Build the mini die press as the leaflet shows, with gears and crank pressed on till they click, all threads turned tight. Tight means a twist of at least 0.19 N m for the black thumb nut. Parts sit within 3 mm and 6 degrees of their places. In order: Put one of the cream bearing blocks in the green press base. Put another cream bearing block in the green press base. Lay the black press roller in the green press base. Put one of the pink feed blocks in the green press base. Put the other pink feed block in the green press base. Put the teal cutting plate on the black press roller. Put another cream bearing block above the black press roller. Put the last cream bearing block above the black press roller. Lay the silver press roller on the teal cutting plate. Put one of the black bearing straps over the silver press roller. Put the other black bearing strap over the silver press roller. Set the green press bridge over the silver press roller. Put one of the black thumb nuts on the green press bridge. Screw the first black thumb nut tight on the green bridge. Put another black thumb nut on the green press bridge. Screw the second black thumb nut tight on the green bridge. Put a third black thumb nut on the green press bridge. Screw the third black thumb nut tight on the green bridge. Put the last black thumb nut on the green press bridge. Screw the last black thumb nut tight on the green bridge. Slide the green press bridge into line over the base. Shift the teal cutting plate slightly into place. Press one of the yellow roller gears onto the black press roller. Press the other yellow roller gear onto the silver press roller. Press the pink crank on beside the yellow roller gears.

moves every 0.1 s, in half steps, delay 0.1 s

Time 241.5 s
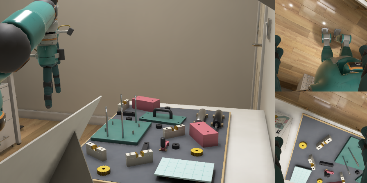C515 R435562482500600499487501599126t500425646i512574647m488574647e435517410 L420553555500600500512501401126t500575645i512426647m488426647e396515622

hold
R500494500e510508503 L500494500e512506500
R498478500e525516510 L498480500e531512498
R498462500500500498500e530512515 L498462500500500498500e541508496
R500450500e526500516 L498450500e540498492
R498444500e520492517 L498444500e536492487
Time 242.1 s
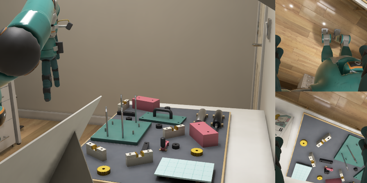C515 R435556482501600500487501599126t500425646i512574647m488574647e439519411 L419547555501600501512500401126t500575645i512426647m488426647e401516622

R498446500e514488518 L500446500e533490485
R500458500e512490516 L502458500e526490486
R502474500500500502500e509492509 L502476500500500502500e509484495
R504492501e509508507 L504492501
R502504500500500502500 L502502500500500502500
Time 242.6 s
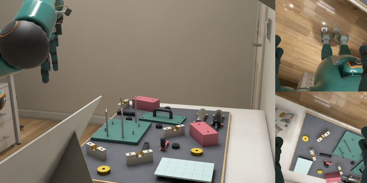C515 R435544482501600500487500599126t500425646i512574647m488574647e442516415 L419535555501600500512500401126t500575645i512426647m488426647e408513619

L500504500502500502500
hold
hold
hold
B501502497
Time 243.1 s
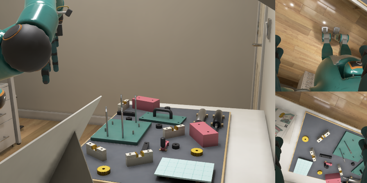C515 R435545482500600500487500599126t500425646i512574647m488574647e443518416 L420536555500600501512501401126t500575645i512426647m488426647e408513619

B504506492
B507511486
B510516481
B513520476
B516523471
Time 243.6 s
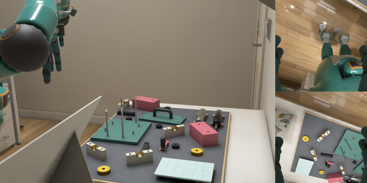C515 R436545484500600500492500600126t500425646i512574647m488574647e442518417 L425536557500600501508501400126t500575645i512426647m488426647e414513621

B518526466
B520530463
B522532460
B523534457
B525536454
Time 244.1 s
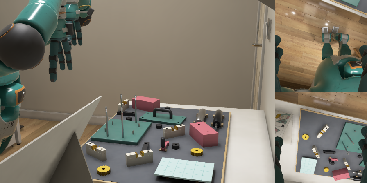C515 R443545488500600500507500600126t500425646i512574647m488574647e438518421 L442536562500600501492501400126t500575645i512426647m488426647e443513628

B525536453
B526537453
B526537453
B525536454
B524535455
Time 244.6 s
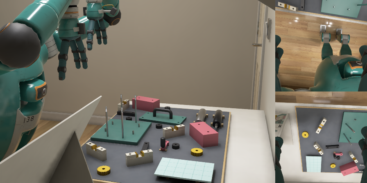C515 R451545492500600500525500597126t500425646i512574647m488574647e434518427 L464536565500600501475501403126t500575645i512426647m488426647e476513629

B523533458
B521531461
B519528464
B517525467
B515522472
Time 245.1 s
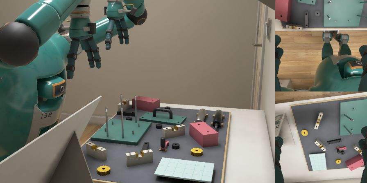C515 R458545494500600500538500592126t500425646i512574647m488574647e432518432 L481536564500600501461501408126t500575645i512426647m488426647e502513626

L499500498 B512519477
B509514482
B506510488
B504505494
hold
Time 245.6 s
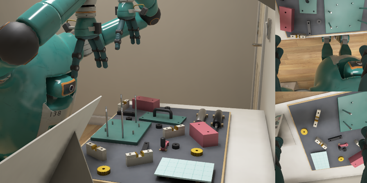C515 R461545494500600500544500590126t500425646i512574647m488574647e431518434 L488536563500600501456501410126t500575645i512426647m488426647e513513624

hold
hold
hold
hold
hold
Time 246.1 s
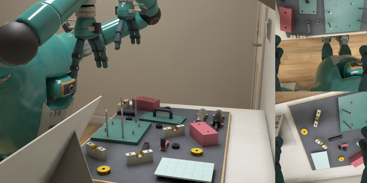C515 R461545494500600500544500590126t500425646i512574647m488574647e432518434 L488536563500600501456501410126t500575645i512426647m488426647e513513623

hold
hold
R501522497500504500500t500508500i500492500m500492500e489498494
R501548493500510500500t500512500i500488500m500488500e475500485
R501572488500514500500t500511500i500489500m500489500e463500477
R503586488500516500500t500508499i500490499m500490499e470512479
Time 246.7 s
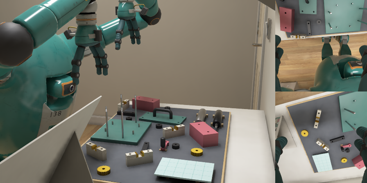C515 R462554493500600499549501587109t500436646i512562647m488562647e427518431 L488536563500600501456501410126t500575645i512426647m488426647e513513623

R504596485500518500500t500507500i500489500m500489500
R504596485502518499500t500506500i500489500m500489500
R504598485502518499500t500506500i500488500m500488500
R502596486500518500500t500507500i500489500m500489500
R503592488499518498500t500508500i500489500m500489500
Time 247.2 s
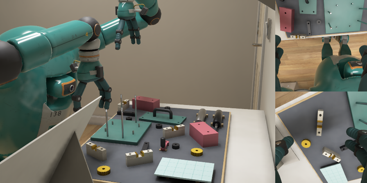C515 R462577489499600500562500579085t500445646i512548647m488548647e424527427 L488536563500600501456501410126t500575645i512426647m488426647e513513623

R503584488499516498500t500508500i500488500m500488500
R502564490500512500500t500509500i500488500m500488500
R502542495500508500500t500509500i500488500m500488500
R501520497t500509500i500495500m500495500
Rt500511500i500494500m500494500
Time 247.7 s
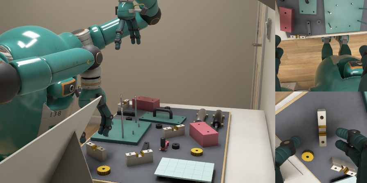C515 R463595487500600500570500571054t500459646i512530647m488530647e422538425 L488536563500600501456501410126t500575645i512426647m488426647e513513623

Rt500512500
R500500500t500504500i500499500m500499500
Rt500512497i500489497m500489497
Rt500504500i500499500m500499500
R500502500t500511497i500492498m500492498
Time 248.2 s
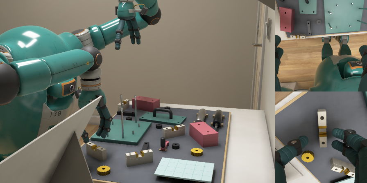C515 R463595487500600500570500571034t500472645i512523646m488523646e422538425 L488536563500600501456501410126t500575645i512426647m488426647e513513623

R501518502t500499501i500504501m500504501
R502534504
R502538504e505516502
R501536502
R500532500
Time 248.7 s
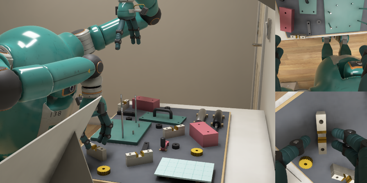C515 R463603488500600500570500571036t500473646i512526647m488526647e423542425 L488536563500600501456501410126t500575645i512426647m488426647e513513623

R498528501
R498516501
R500506500
hold
Rt500504500i500496500m500496500
Rt500505500i500495500m500495500
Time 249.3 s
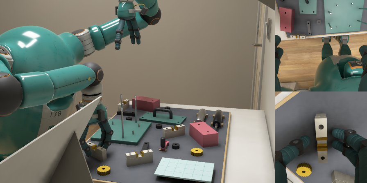C515 R463607488500600500570500571036t500473646i512526647m488526647e423544425 L488536563500600501456501410126t500575645i512426647m488426647e513513623

Rt500505500i500495500m500495500
Rt500505500i500495500m500495500
Rt500505500i500495500m500495500
Rt500505500i500495500m500495500
Rt500505500i500495500m500495500
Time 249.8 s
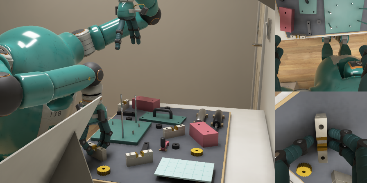C515 R463607488500600500570500571020t500481646i512518647m488518647e423544425 L488536563500600501456501410126t500575645i512426647m488426647e513513623

Rt500505500i500495500m500495500
Rt500505500i500495500m500495500
Rt500501500i500499500m500499500
Rt500508496i500494497m500494497
Rt500516492i500488495m500488495
Rt500521489i500484493m500484493
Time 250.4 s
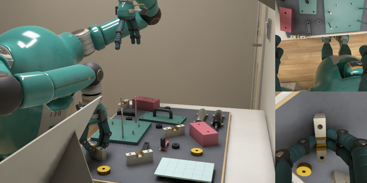C515 R463607488500600500570500571012t500485645i512514647m488514647e423544425 L488536563500600501456501410126t500575645i512426647m488426647e513513623

hold
Ri500484493m500484493
Rt500519491
hold
R500496500
R500480500
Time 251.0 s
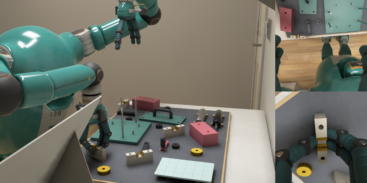C515 R463607488500600500570500571010t500487645i512514646m488514646e423544425 L488536563500600501456501410126t500575645i512426647m488426647e513513623

R501460502
R506444508502496499500
R508438518502490499500
R519434535502480499500
R526432552502470499500
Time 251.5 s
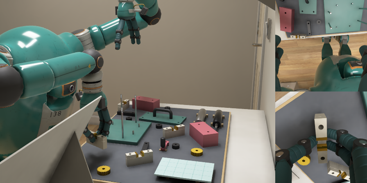C515 R464596489500600501568499573010t500487645i512514646m488514646e424538426 L488536563500600501456501410126t500575645i512426647m488426647e513513623

R529432562502466499500
R529436562502466499500e561468547
R528438560502466499500e554466546
R528442555502468499500e546466543
R522456543502476499500e536478536
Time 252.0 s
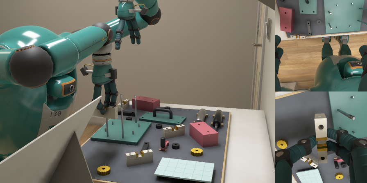C515 R471578505501600502543498590010t500487645i512514646m488514646e439530437 L488536563500600501456501410126t500575645i512426647m488426647e513513623

R513470529502484499500
R507482515
hold
hold
hold
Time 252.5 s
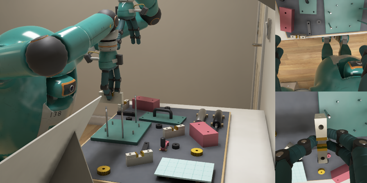C515 R475571512501600504531496595010t500487645i512514646m488514646e445527443 L488536563500600501456501410126t500575645i512426647m488426647e513513623

R506510517502498499500
R511518533
R508522527
R503522512
R501522502
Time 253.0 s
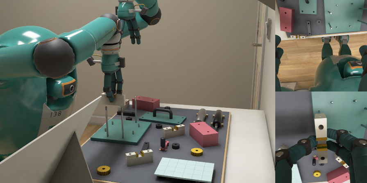C515 R476574516501600504530496595010t500487645i512514646m488514646e448528445 L488536563500600501456501410126t500575645i512426647m488426647e513513623

R499518498
R500510500
hold
hold
hold
R499510498
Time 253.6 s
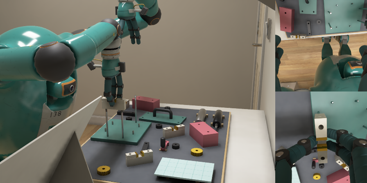C515 R476578517501600504530495595010t500487645i512514646m488514646e449531445 L488536563500600501456501410126t500575645i512426647m488426647e513513623

R499518498
R500522500
R500518500
R500510500
hold
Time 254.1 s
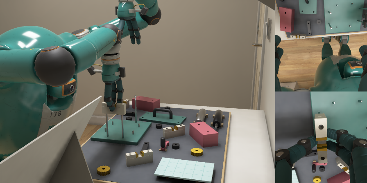C515 R476582516501600504530496595010t500487645i512514646m488514646e449533445 L488536563500600501456501410126t500575645i512426647m488426647e513513623

R500500500
hold
R500504500
R500522500
R500544500
R500556500
R500560500
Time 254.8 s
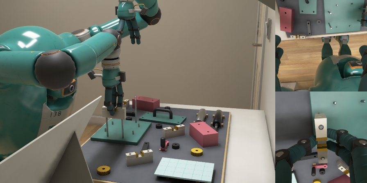C515 R476588516501600504530496595010t500487645i512514646m488514646e449538445 L488536563500600501456501410126t500575645i512426647m488426647e513513623

R500560500
R500556500
R500544500
R500528500e498510501
R500514500
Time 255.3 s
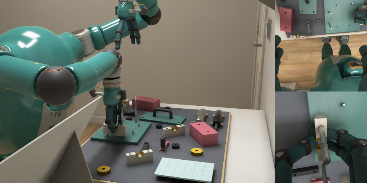C515 R476602516501600504530495595010t500487645i512514646m488514646e449545444 L488536563500600501456501410126t500575645i512426647m488426647e513513623

hold
hold
hold
Rt500514494i500487495m500487495
Rt500505498i500495498m500495498
Rt500499500i500501500m500501500
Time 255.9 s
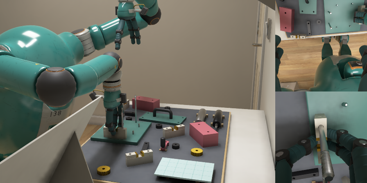C515 R476603516501600504530495595010t500486645i512514646m488514646e449546444 L488536563500600501456501410126t500575645i512426647m488426647e513513623

Rt500498500i500502500m500502500
Rt500497500i500503500m500503500
Rt500496500i500504500m500504500
Rt500495500i500504500m500504500
hold
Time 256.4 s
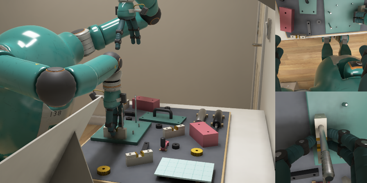C515 R476603516501600504530495595019t500482645i512518646m488518646e449546444 L488536563500600501456501410126t500575645i512426647m488426647e513513623

Ri500502500m500502500
hold
Rt500499500
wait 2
R500476500 L522516499500510500500t500492500i500509500m500509500e496502515
R500450500 L547532496500522500500t500488500i500512500m500512500e493504528
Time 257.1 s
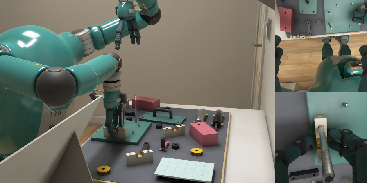C515 R476602516501600504530495595025t500478645i512521647m488521647e449545444 L490537563500600501453501412126t500573646i512428647m488428647e513513625

R500432500 L566544494500530500500t500489500i500511500m500511500e491504533
R500424500 L576550493499534498500t500491500i500511500m500511500e489502534
R500420500 L581554494499538498500t500493500i500511500m500511500e494508525
R500416500500498500500 L581554494499538498500t500494500i500511500m500511500e503522512
R501408497 L580554492500538500500t500494500i500511500m500511500e511532499
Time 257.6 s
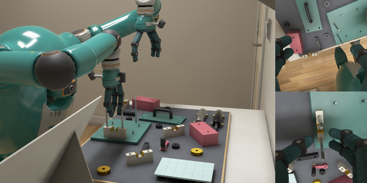C515 R476581516502600504530495595025t500478645i512521647m488521647e449533445 L509550561500600501428501430093t500558646i512447647m488447647e512516631

R506410489500496500500t500495500i500505500m500505500 L580556492500538500500t500494500i500511500m500511500
R521446459498484501500 L580554492499538498500t500493500i500511500m500511500
R532490432498470501500 L578556493499538498500t500492500i500511500m500511500
R540522415497464499500i500502500m500502500 L580554492499538498500t500491500i500512500m500512500
R541536413496464500500 L580554492499538498500t500491500i500505500m500505500
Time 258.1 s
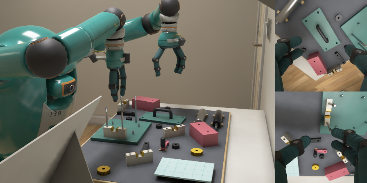C515 R482571504501600504511496599035t500473645i512525647m488525647e443529440 L531565559500600501409500459066t500547646i512464647m488464647e515525629

R542542414496464500500 L578554493499538498500t500491500i500505500m500505500
R542542414496464500500e472522473 L579554494500540500500t500490500
R542540414497464497500 L581554494500540500500t500497499i500505499m500505499
R539542418497464497500 L580554492499538498500t500481495i500516496m500516496
R530556436497472499500 L580554492501538497500t500497500i500502500m500502500e509518463
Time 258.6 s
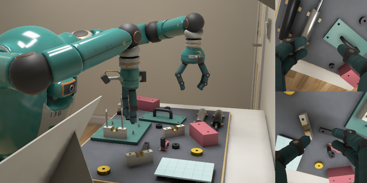C515 R493582481500600501479499598035t500473645i512526647m488526647e437536434 L552580556499600500400499494044t500533645i512473646m488473646e519534622

R520568458497480499500 L578554493501538497500t500483496i500509498m500509498
R510562480 L578552493499538498500t500504502i500493502m500493502
R504546494 L574552494499536498500
R500524500 L559540495499530498500t500508502
L540526495499520498500
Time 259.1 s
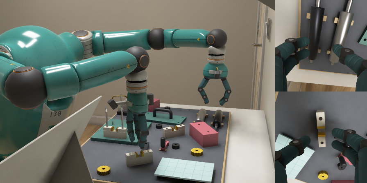C515 R496595475500600500470500595035t500473645i512526647m488526647e435543432 L571593555500600500403500524041t500530645i512471647m488471647e520538611

R500500500500500500500 L521512497499510498500i500498500m500498500
hold
hold
L500500500
R501502502
R501516502
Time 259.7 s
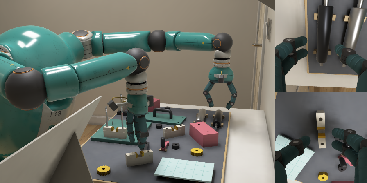C515 R496595475500600500470500595035t500473645i512526647m488526647e435543432 L575595554500600500405500530046t500532645i512469647m488469647e521540606

R502534499
R502540499
R500536500
R500532500
R500526500
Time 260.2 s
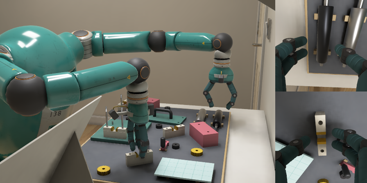C515 R496604475500600500470500595035t500473645i512526647m488526647e435548433 L575595554500600500405500530046t500532645i512469647m488469647e521540606

R500516500
hold
R500500500
Rt500503500i500496500m500496500
Rt500504500i500495500m500495500
Ri500495500m500495500
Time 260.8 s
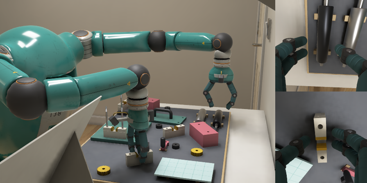C515 R496607475500600500470500595034t500474645i512525647m488525647e435549433 L575595554500600500405500530046t500532645i512469647m488469647e521540606

Rt500504500i500495500m500495500
Rt500504500i500495500m500495500
Rt500504500i500495500m500495500
Rt500504501i500495500m500495500
Rt500504501i500495500m500495500
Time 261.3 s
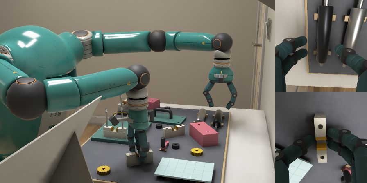C515 R496607475500600500470500595019t500481645i512517647m488517647e435549433 L575595554500600500405500530046t500532645i512469647m488469647e521540606

Rt500504500i500495500m500495500
Rt500506500i500495500m500495500
Rt500505498i500497499m500497499
Rt500513494i500491496m500491496
Rt500520490i500485493m500486493
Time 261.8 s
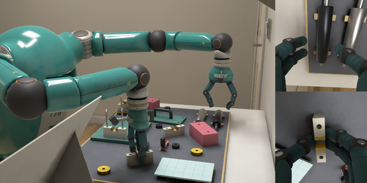C515 R496606475500600500470500595012t500484646i512513647m488513647e435549433 L575595554500600500405500530046t500532645i512469647m488469647e521540606

Rt500521489i500484492m500484492
Rt500521490i500483492m500483492
hold
hold
R500476500
R500448500
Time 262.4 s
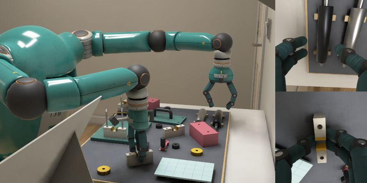C515 R496605475500600500470500595010t500485645i512512646m488512646e435548433 L575595554500600500405500530046t500532645i512469647m488469647e521540606

R500422500e504454500
R500408500
R500398500
R499394503
R499400512499502503500e511444515
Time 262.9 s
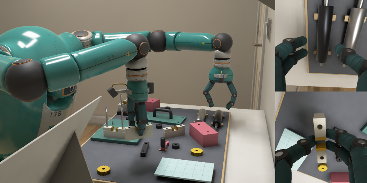C515 R496580475500600500470500595010t500485645i512512646m488512646e436536433 L575595554500600500405500530046t500532645i512469647m488469647e521540606

R497408528501506502500e511430519
R492440559500514500500e517448523
R487472585500520500500e529472530
R484496600501524502500e539488537
R486502603503526501500e541492541
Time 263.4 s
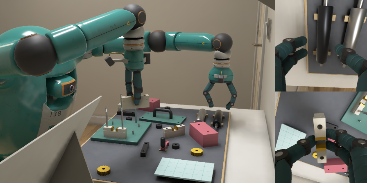C515 R494567492500600500484500599010t500485645i512512646m488512646e443524441 L575595554500600500405500530046t500532645i512469647m488469647e521540606

R484510604503526501500e543494546
R485506602502524499500
R483508602502524499500
R484506604503526501500
R484508604503526501500
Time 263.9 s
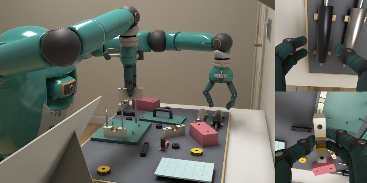C515 R490569517500600501504499600010t500485645i512512646m488512646e452523451 L575595554500600500405500530046t500532645i512469647m488469647e521540606

R485508602504526500500
R485508597502524499500
R487506590502522499500e527484567
R491504570503518501500e518486553
R493502547503512501500e511496534
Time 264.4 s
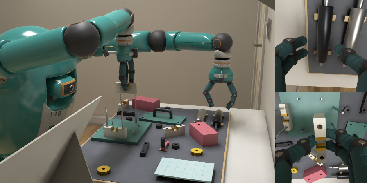C515 R486570544501600503528497596010t500485645i512512646m488512646e462520472 L575595554500600500405500530046t500532645i512469647m488469647e521540606

R495502522
R499500507
hold
hold
R508508518499502498500
R513516534
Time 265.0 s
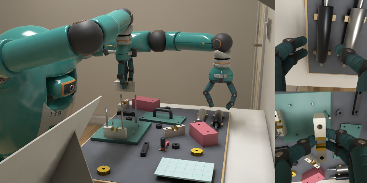C515 R486571548501600503530497595010t500485645i512512646m488512646e464520476 L575595554500600500405500530046t500532645i512469647m488469647e521540606

R511520528
R506522513
R501522502
R500518500
R500510500
